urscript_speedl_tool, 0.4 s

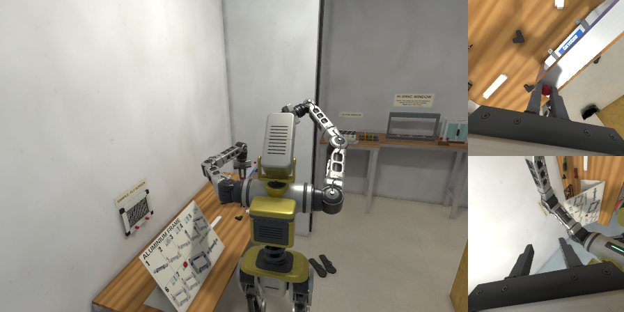R 188 428 1424, -91 34 -22, 41 82 -41, 50. L 3 831 1617, 0 100 1, 99 0 15, 17. Base. Camera 1061, -2 39 92, 100 6 0

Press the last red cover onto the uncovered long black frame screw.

speedl(in_tool([0.000, 0.000, 0.000, 0.00, 0.00, 0.00]), a=5) # right
rq_move(139) # right
speedl(in_tool([0.000, 0.000, -0.024, 0.00, 0.00, 0.00]), a=5) # left
rq_move(254) # left
set_base([0.000, 0.000, 0.000])
